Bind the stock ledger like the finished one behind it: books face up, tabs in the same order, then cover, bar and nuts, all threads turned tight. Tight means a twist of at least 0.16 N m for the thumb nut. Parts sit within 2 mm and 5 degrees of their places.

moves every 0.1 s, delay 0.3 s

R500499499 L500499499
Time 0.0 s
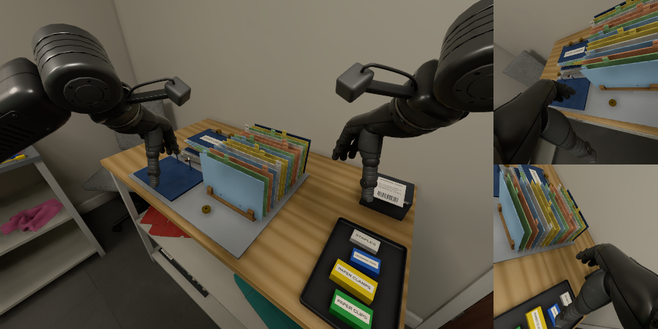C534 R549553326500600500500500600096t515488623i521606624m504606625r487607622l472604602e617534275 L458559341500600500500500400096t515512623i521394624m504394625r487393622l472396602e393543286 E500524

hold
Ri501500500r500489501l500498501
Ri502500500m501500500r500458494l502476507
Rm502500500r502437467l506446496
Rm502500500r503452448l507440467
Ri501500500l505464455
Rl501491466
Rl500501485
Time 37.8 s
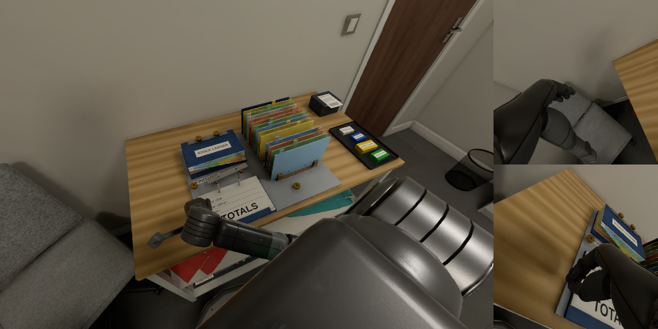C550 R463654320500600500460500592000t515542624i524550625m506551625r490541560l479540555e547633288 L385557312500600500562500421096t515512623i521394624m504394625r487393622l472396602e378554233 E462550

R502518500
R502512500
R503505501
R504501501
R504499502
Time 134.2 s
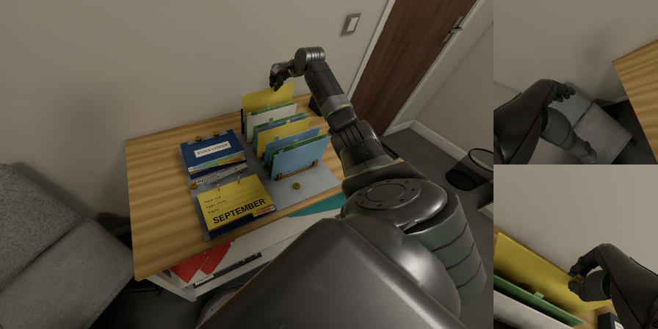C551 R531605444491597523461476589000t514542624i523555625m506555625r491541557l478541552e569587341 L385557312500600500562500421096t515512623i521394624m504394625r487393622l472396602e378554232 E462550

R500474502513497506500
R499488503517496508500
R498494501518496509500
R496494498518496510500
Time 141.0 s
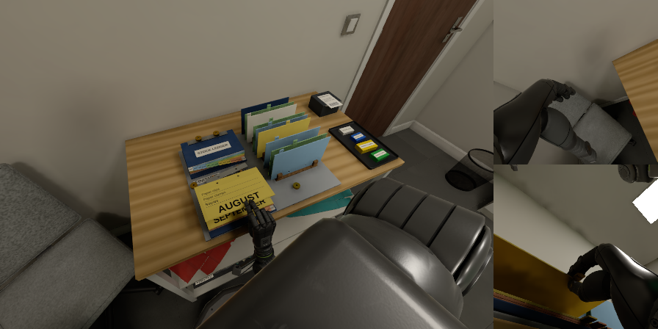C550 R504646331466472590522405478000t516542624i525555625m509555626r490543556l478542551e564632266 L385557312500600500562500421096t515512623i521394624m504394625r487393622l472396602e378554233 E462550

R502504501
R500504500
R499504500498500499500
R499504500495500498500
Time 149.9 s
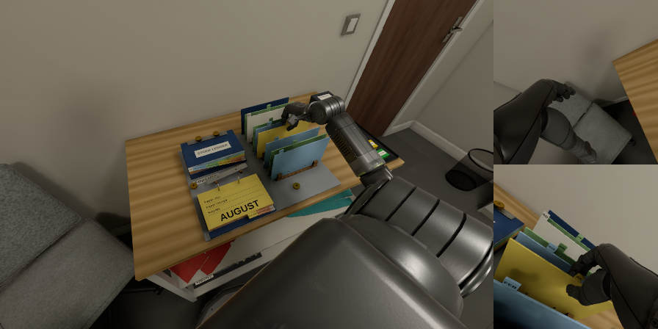C550 R542627408490597523461475589008t515535625i524558626m506558625r490540566l478539560e591608309 L385557312500600500562500421096t515512623i521394624m504394625r487393622l472396602e378554233 E462550

Rt501510497i499494498m500497498l500500499
Rt502518493i498491496m500494496r500500497l501500497
Rt502523490i497489495m500492495
Rt502521491r500500497l501501497
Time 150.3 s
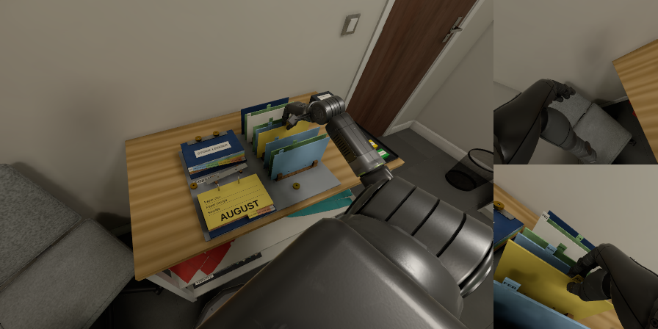C550 R542627409490597523461475589001t515539625i524554626m506555626r490540566l478539560e591608309 L385557312500600500562500421096t515512623i521394624m504394625r487393622l472396602e378554233 E462550

R499500499i496488495r500500497l501501497
R498500500t502519492
R498494501r500500497l500500498
R499484500
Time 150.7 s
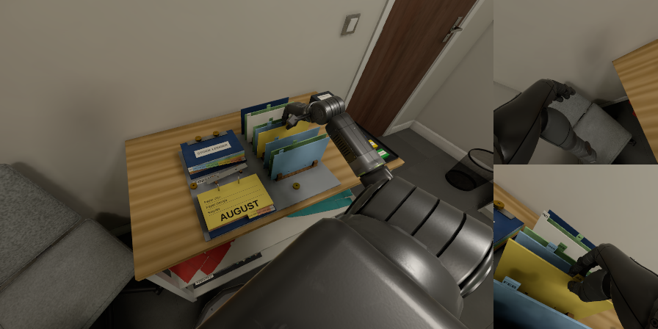C551 R542628408490597523461475589000t515542624i524554626m507555625r490540562l479540556e591608309 L385557312500600500562500421096t515512623i521394624m504394625r487393622l472396602e378554233 E462550

R499472500500500500500r500501497l500500498
R500464499
R499456499
R500447499t503519492m498491496r500501499l500501499
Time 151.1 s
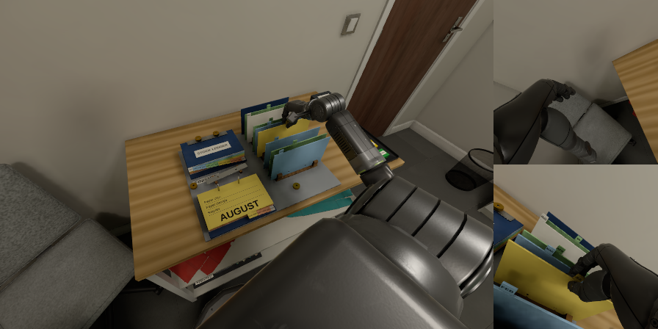C551 R542623409490597522461476589000t515541624i523554626m507554625r490540559l479540553e591606311 L385557312500600500562500421096t515512623i521394624m504394625r487393622l472396602e378554233 E462550

R500440499
R500437498
R499441499501499501500r499501499l500501499
R499449501504499502500
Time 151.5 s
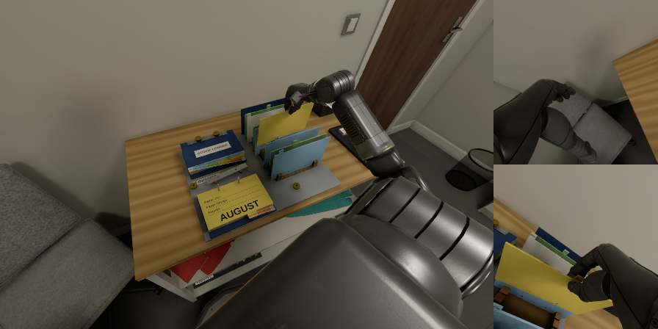C551 R542604409490597522461476589000t515541624i523553626m506554625r490541557l478541552e593598318 L385557312500600500562500421096t515512623i521394624m504394625r487393622l472396602e378554233 E462550

R498463504509497503500
R497478506514496505500
R495489507518495508500
R494494507519496509500
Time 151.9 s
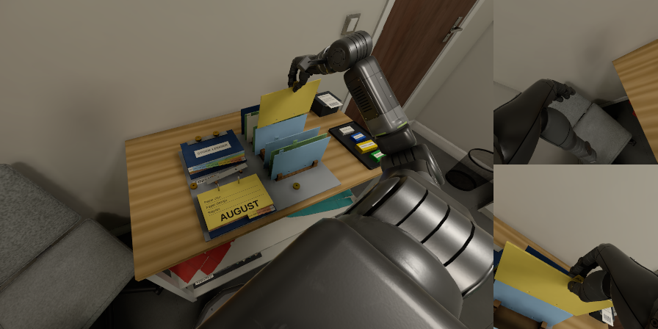C551 R541584410488595527460470587000t514541624i523553626m505554625r490542556l478542551e595589323 L385557312500600500562500421096t515512623i521394624m504394625r487393622l472396602e378554233 E462550

R493495506520496509500
R491494504519497509500
R490495501519497509500
R488495499519497510500
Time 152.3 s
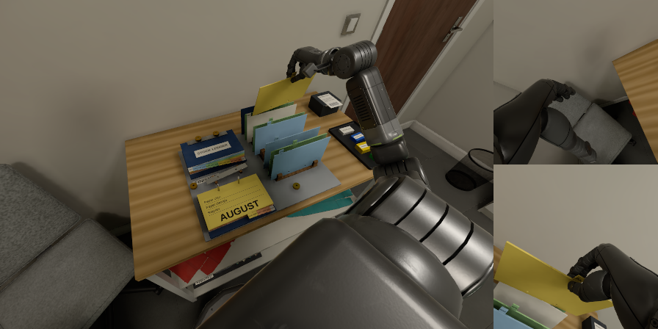C551 R539581414477586546460449576000t514541624i523553626m505554625r490542556l478542551e592597320 L385557312500600500562500421096t515512623i521394624m504394625r487393622l472396602e378555233 E462550

R486496497519498510500
R483497494519499511500
R480498490519499510500
R477499486519499511500
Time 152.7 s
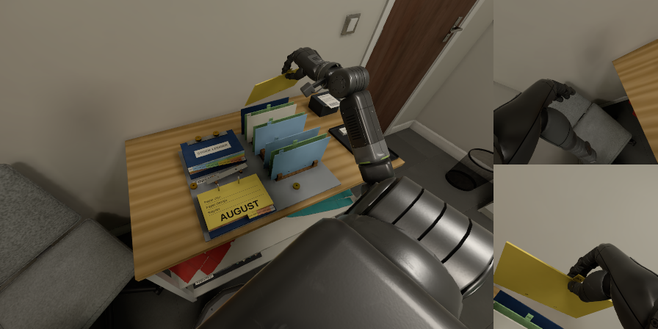C551 R534578415464565567466424555000t514541624i523553626m505554625r490542556l478542551e584611312 L385557312500600500562500421096t515512623i521394624m504394625r487393622l472396602e378554233 E462550

R474500480519500511500
R470503473518501511500
R467506464518502511500
R465510456517502510500
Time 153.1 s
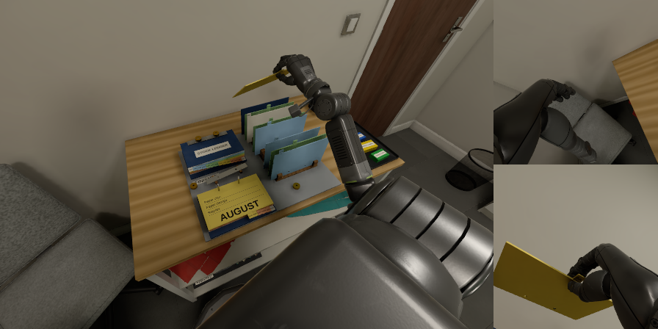C551 R526578412456544579476410537000t514541624i523553626m505555625r490542556l478542551e579618306 L385557312500600500562500421096t515512623i521394624m504394625r487393622l472396602e378554233 E462550

R465514451515503509500
R468517449513502508500
R470521448510502506500
R474524448509501505500e504503466
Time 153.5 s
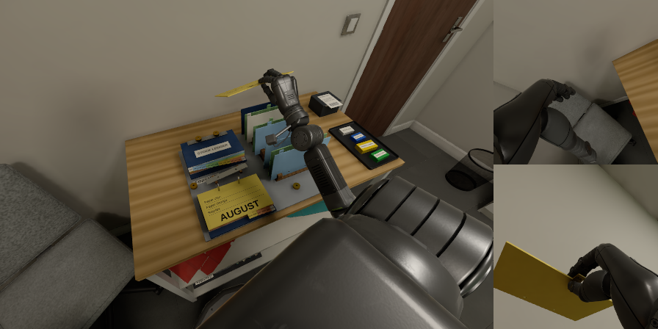C551 R513580398455518587490402515000t514541624i523553626m505555625r490542556l478542551e573626293 L385557312500600500562500421096t515512623i521394624m504394625r487393622l472396602e378554233 E462550

R477527449507501504500e506500467
R481530449506501503500e508498469
R484532450505501502500e507497469
R487536451504500502500e507496471
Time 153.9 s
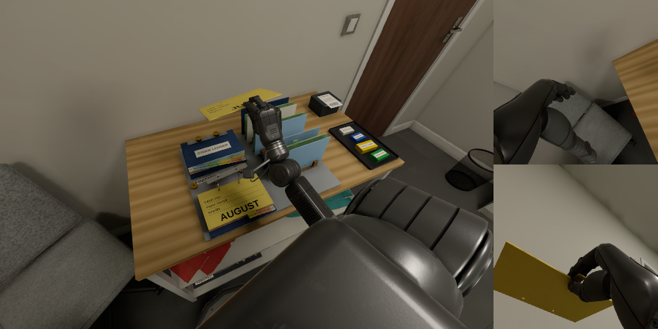C550 R501590376457501590499400501000t514541624i523553626m505555625r490542556l478542551e571630274 L385557312500600500562500421096t515512623i521394624m504394625r487393622l472396602e378554233 E462550

R490538453503500501500e507495474
R494541454502500501500
R497543456502500501500
R501545458502500501500e510493491
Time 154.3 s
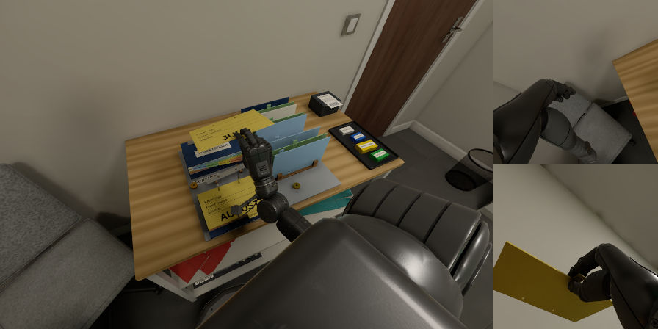C550 R497601359459495591502400495000t514541624i523553626m505555625r490542556l478542551e573629265 L385557312500600500562500421096t515512623i521394624m504394625r487393622l472396602e378554233 E462550

R504546460502500500500e510494497
R507546465502500500500
R507540472
R506532479501499500500
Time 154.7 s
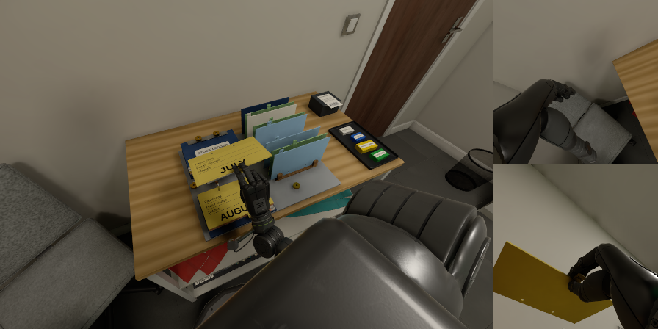C550 R496620340460492591504400492000t514541624i523553626m505555625r490542556l478542551e576626256 L385557312500600500562500421096t515512623i521394624m504394625r487393622l472396602e378554233 E462550

R505521487
hold
hold
hold
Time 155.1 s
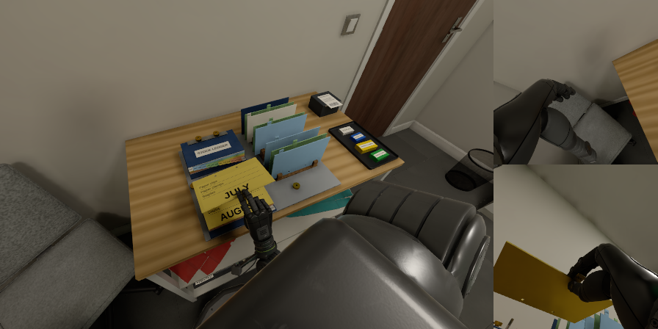C550 R498632331460490591504401491000t514541624i523553626m505555625r490542556l478542551e576626254 L385557312500600500562500421096t515512623i521394624m504394625r487393622l472396602e378554233 E462550

hold
hold
R500500501
R500501502
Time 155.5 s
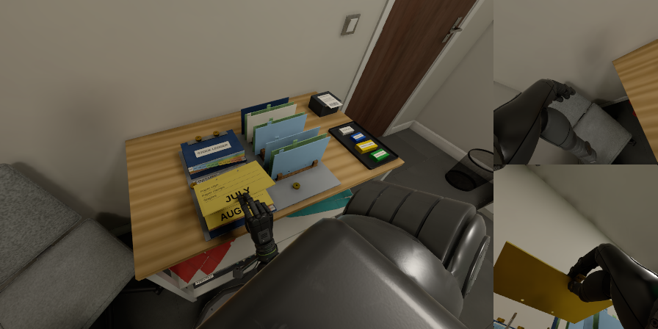C550 R499634330460490591504400491000t514541624i523553626m505555625r490542556l478542551e576626254 L385557312500600500562500421096t515512623i521394624m504394625r487393622l472396602e378554233 E462550

hold
hold
hold
R501504500501500502500e497503506
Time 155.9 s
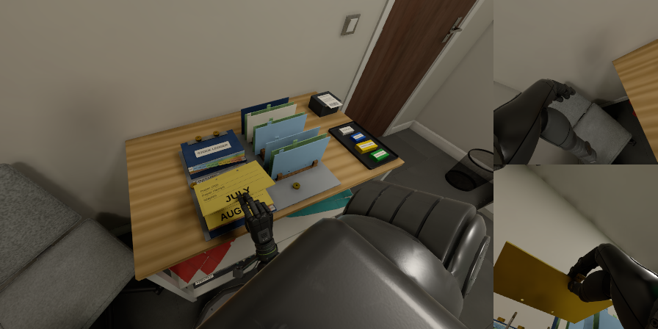C550 R499634330460490591504400491000t514541624i523553626m505555625r490542556l478542551e575626254 L385557312500600500562500421096t515512623i521394624m504394625r487393622l472396602e378554233 E462550

R501510499503501504500e494506512
R501515499504501506500e490508517
R501516499505501506500e486508515
R501515499504501506500e484508511
R501514499503501505500e484507507
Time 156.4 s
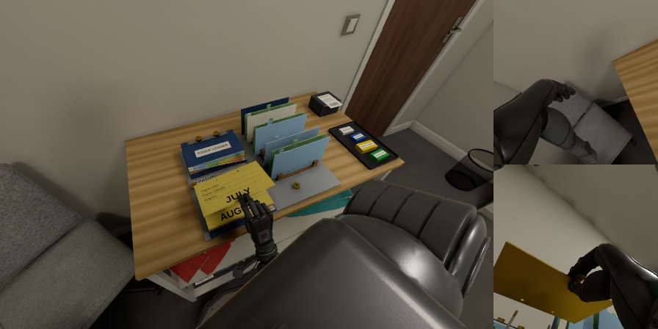C550 R499636330460488591506401489000t514541624i523553626m505555625r490542556l478542551e574627257 L385557312500600500562500421096t515512623i521394624m504394625r487393622l472396602e378554234 E462550

R501511499502500503500
R501508499501500502500
R500507500
R500506500
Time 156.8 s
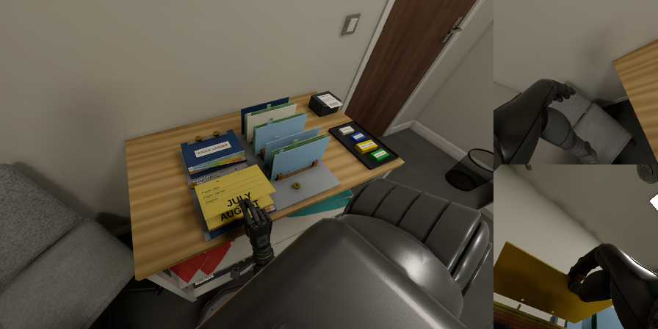C550 R500642329463479590514402483000t514541624i523553626m505555625r490542556l478542551e568630262 L385557312500600500562500421096t515512623i521394624m504394625r487393622l472396602e378554233 E462550

R500506500
R500504499
R501504500
R502503500
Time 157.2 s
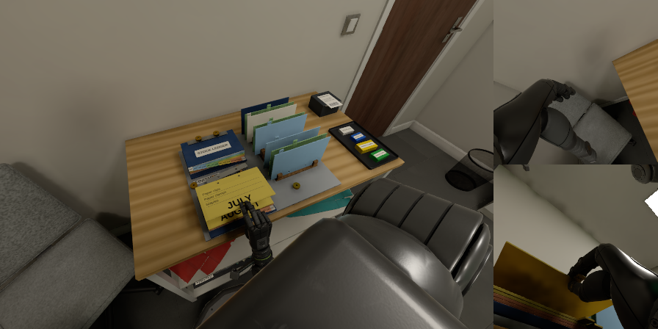C550 R500645329463478590515403483000t514541624i523553626m505555625r490542556l478542551e566631262 L385557312500600500562500421096t515512623i521394624m504394625r487393622l472396602e378554233 E462550

R501504501
R500504500
R499504500498500499500
R499503500496500498500
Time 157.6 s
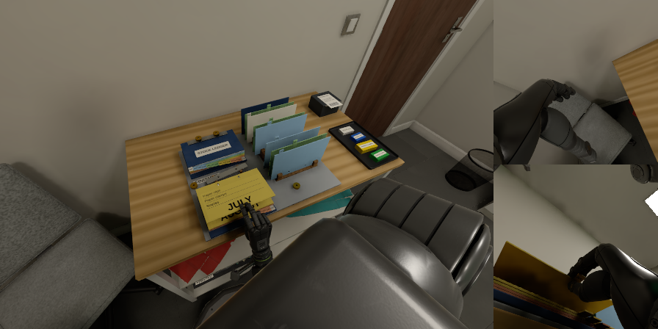C550 R500647329463478590515403483000t514541624i523553626m505555625r490542556l478542551e565631263 L385557312500600500562500421096t515512623i521394624m504394625r487393622l472396602e378554233 E462550

R500503501494500497500
R500502501494500497500
R501502501494500497500
R500502500493500497500e512496498
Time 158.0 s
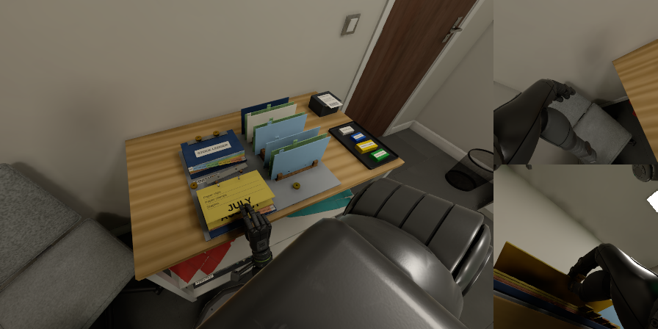C550 R500649329463481591514402485000t514541624i523553626m505555625r490542556l478542551e565631262 L385557312500600500562500421096t515512623i521394624m504394625r487393622l472396602e378554233 E462550

R500502500491500496500e516494501
R501503499489500495500
R501502499489500495500
R501502499490500496500
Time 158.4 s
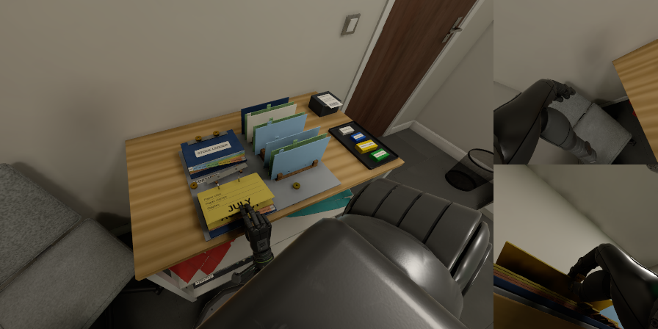C550 R500650330462491592510401494000t514541624i523553626m505555625r490542556l478542551e568630260 L385557312500600500562500421096t515512623i521394624m504394625r487393622l472396602e378554233 E462550

hold
R500500500498500499500
R500500500
hold
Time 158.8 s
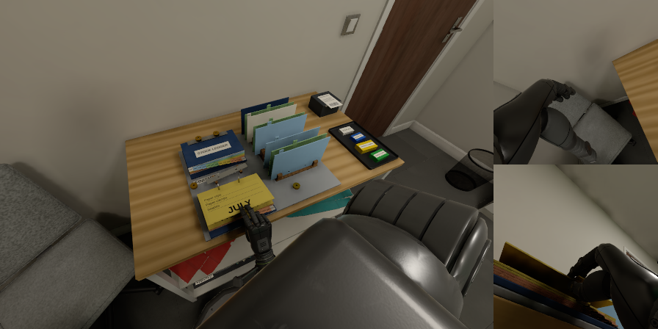C550 R500652329462506592504400508000t514541624i523553625m505555625r490542556l478542551e574627258 L385557312500600500562500421096t515512623i521394624m504394625r487393622l472396602e378554233 E462550

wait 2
R500498500t503515494i499492497m500493496r500501500
Rt501505498i500497499m500498499
R500498500t500499500i500501500m500501500r500499500
Ri499502500m500502500r500499500
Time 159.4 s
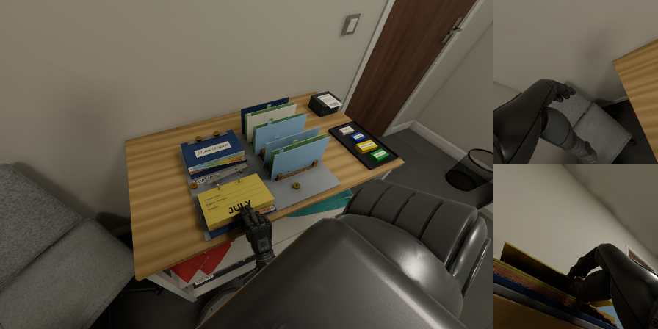C550 R500652329462508592503401510000t514541624i523553625m505554625r490542556l478542551e574627257 L385557312500600500562500421096t515512623i521394624m504394625r487393622l472396602e378554233 E462550

R501498498t500499500i500502500m500502500
R502498496t500499500i500503500m500503500
R503499493t500498500
R505499490t500498499m500501500
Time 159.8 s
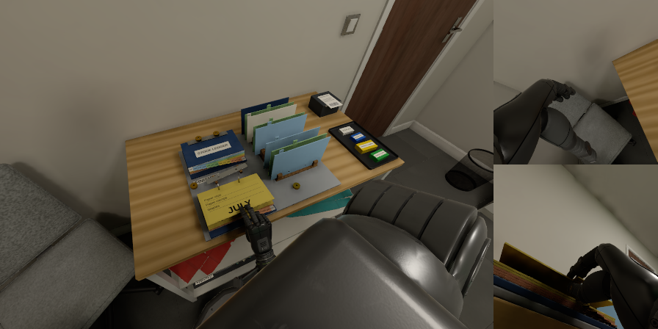C550 R500652329462508592503401510002t514538625i523555626m506556625r490541556l478542551e574627257 L385557312500600500562500421096t515512623i521394624m504394625r487393622l472396602e378554233 E462550

R506499488m500499500
R506499486
R506499485
R507497485t501501500
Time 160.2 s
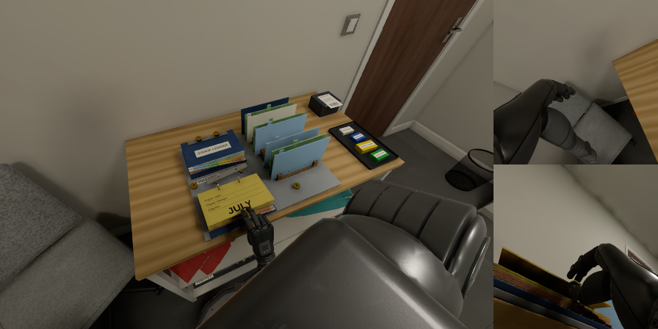C550 R501652326462508592503401510007t514536624i524557626m506558625r490541556l478542551e576626256 L385557312500600500562500421096t515512623i521394624m504394625r487393622l472396602e378554233 E462550

R506490488
R504483492i500501500r500499502l500499502
R499477506499499500500m500501500r500499503l500499503e513494501
R495472521499498499500r500499507l501497504
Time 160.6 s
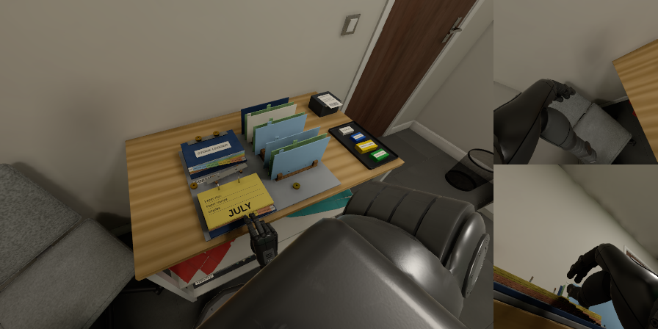C550 R504651320462509592503401510007t514535624i524557626m506557625r490541556l478542551e578624252 L385557312500600500562500421096t515512623i521394624m504394625r487393622l472396602e378554233 E462550

R492468534l501499505
R490464541499497498500r500500504
R490463545499497498500r500500502l500500503
R491462547498496498500r500500502
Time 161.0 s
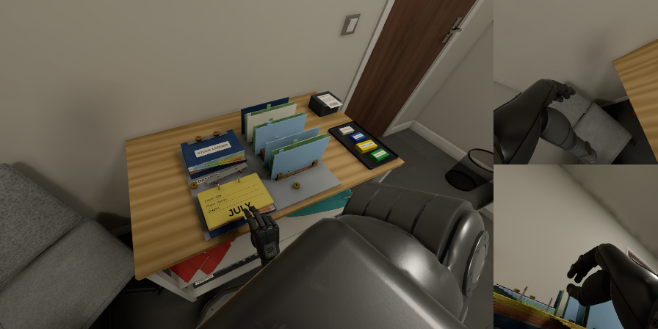C550 R503641324461510592502401511007t515536624i524558626m506558625r490540561l478539555e583621252 L385556312500600500562500421096t515512623i521394624m504394625r487393622l472396602e378554234 E462550

R493464548498496498500r500500502l500500502
R495465549498496497500e505501530
R497466552498496497500e503501533
R498468553498495496500
